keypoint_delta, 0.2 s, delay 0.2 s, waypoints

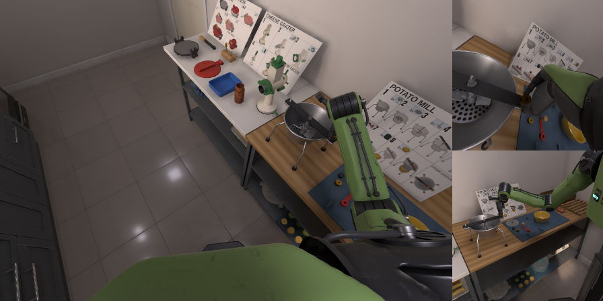R 406 559 413, 0 100 0, 93 0 36, 11, tips 12 26 124, 18 61 125, 7 44 70, -10 41 61. Base. Camera 1633, 0 85 53, 100 0 0

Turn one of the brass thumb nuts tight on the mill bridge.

R499499500511501505490501497t503499500i498502500m500500499r500501499 B500500500
